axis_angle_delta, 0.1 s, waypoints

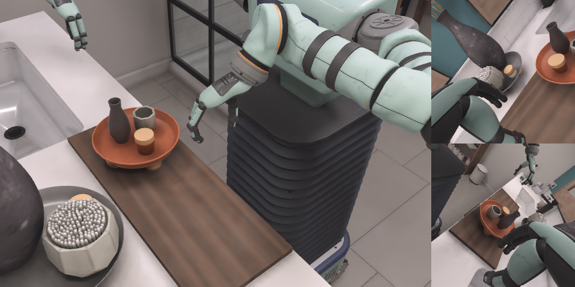R 480 -298 196, 0 0 -100, 7 100 0, 40, tips 13 13 104, 18 66 105, 3 66 105. L 419 146 200, 1 -1 -100, -98 19 -1, 53, tips 12 -7 105, 18 -72 106, 3 -72 106. Base. Camera 771 604 696, -45 -58 -68, -79 61 0

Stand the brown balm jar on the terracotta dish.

right position: 0.0 0.0 0.0; rotation: -0.92 -0.32 0.22 0.8; gripper: 4.1; thumb: 0.0 -0.1 0.0; index: 0.0 0.0 0.0; middle: 0.0 0.0 0.0
left position: -1.2 3.6 -0.2; rotation: 0.23 0.37 -0.90 0.8; gripper: 5.4; thumb: 0.0 0.0 0.0; index: 0.0 0.0 0.0; middle: 0.0 0.0 0.0
base: 0.1 -0.1 0.0
